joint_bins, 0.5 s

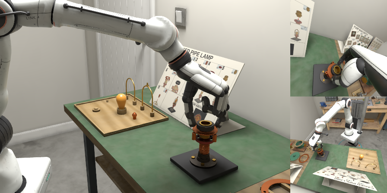R joints 0 9 94 -20 46 1, 700 0 155, 0 0 -100, 99 -15 0, 33, tips 21 29 177, 22 105 178, 9 64 99, -14 58 89, -30 57 80. Torso joints 364. Camera 477 -853 554, 5 94 -35, 100 -6 -1

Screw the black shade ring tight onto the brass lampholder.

128 128 128 128 128 128 21 108 142 127 148 115 128 128 128 128 128 128 128 128 128 128 128
